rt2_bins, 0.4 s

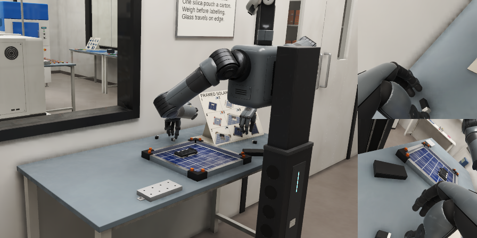R 297 -295 75, 0 0 -100, -9 100 0, 39, tips 17 19 124, 26 75 125, 6 74 125, -13 40 66. L 573 2 37, 0 0 -100, -96 27 0, 40, tips 17 -19 124, 26 -76 125, 6 -76 124, -13 -40 67. Base. Camera -853 1375 620, 69 -68 -24, -69 -72 4

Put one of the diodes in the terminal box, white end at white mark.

0 128 128 128 128 128 128 151 128 128 128 128 128 128 128 128 128 128 128 128 128 129 116 129 127 124 184 128 125 128 128 133 128 128 133 128 128 128 128 128 128 128
